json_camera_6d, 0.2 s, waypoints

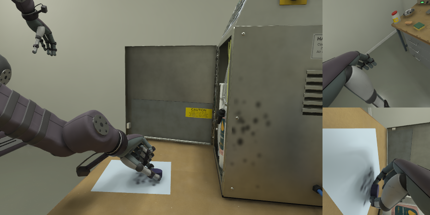R -21 188 650, 70 68 22, -10 -21 97, 15, tips 7 19 139, 14 61 141, 7 37 66, -9 37 58, -23 36 52. L -536 -254 1062, -2 98 17, -16 17 -97, 114, tips 15 24 137, 21 -109 141, 4 -109 141, -13 -110 136, -28 -111 118. Camera 309, 2 -99 -17
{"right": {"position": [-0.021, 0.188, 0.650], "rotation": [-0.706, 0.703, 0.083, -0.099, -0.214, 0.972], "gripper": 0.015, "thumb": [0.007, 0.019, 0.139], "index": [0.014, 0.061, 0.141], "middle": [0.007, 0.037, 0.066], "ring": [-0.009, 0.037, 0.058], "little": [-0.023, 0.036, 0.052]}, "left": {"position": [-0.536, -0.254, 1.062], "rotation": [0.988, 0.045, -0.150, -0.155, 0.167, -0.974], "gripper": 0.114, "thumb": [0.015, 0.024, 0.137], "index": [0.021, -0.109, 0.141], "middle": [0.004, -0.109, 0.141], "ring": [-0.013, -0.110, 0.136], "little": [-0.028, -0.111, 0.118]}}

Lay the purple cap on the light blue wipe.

{"right": {"position": [-0.021, 0.191, 0.651], "rotation": [-0.706, 0.695, 0.135, -0.098, -0.284, 0.954], "gripper": 0.001, "thumb": [0.011, 0.040, 0.134], "index": [0.018, 0.039, 0.132], "middle": [0.007, 0.037, 0.066], "ring": [-0.009, 0.037, 0.058], "little": [-0.023, 0.035, 0.052]}, "left": {"position": [-0.536, -0.255, 1.062], "rotation": [0.988, 0.043, -0.150, -0.155, 0.167, -0.974], "gripper": 0.114, "thumb": [0.015, 0.024, 0.137], "index": [0.021, -0.109, 0.141], "middle": [0.004, -0.109, 0.141], "ring": [-0.013, -0.110, 0.136], "little": [-0.028, -0.111, 0.118]}}
